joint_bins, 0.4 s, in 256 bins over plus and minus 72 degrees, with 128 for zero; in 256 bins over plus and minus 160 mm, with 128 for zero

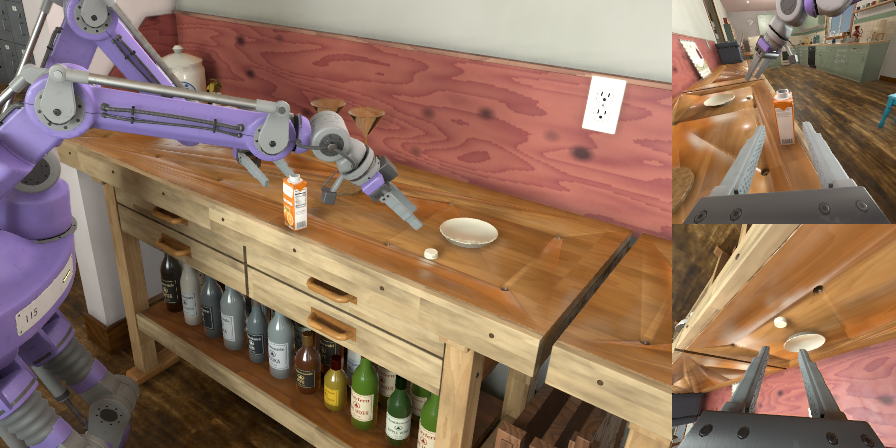R joints -13 43 94 5 39 4, 768 26 975, 66 23 -71, -16 97 16, 42. L joints 29 23 140 80 80 86, 482 210 967, 60 -76 -25, -79 -62 0, 54. Torso joints 291. Camera 673 -1010 1473, -4 89 -45, 100 5 1

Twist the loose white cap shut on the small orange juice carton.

126 139 127 117 131 123 134 126 133 133 128 127 129 172 128
